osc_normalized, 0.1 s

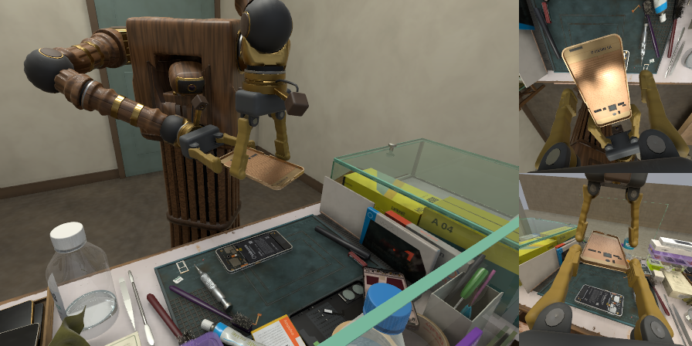R 411 252 195, 50 86 0, 85 -50 -16, 73. L 453 320 208, 0 1 -100, 87 -49 -1, 100. Camera 896 417 397, -88 -20 -42, -24 97 4

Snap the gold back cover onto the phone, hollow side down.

[0.000, 0.000, 0.000, 0.146, 0.249, 0.000, -0.27, 0.000, 0.005, -0.003, 0.000, 0.000, 0.000, -1.00]
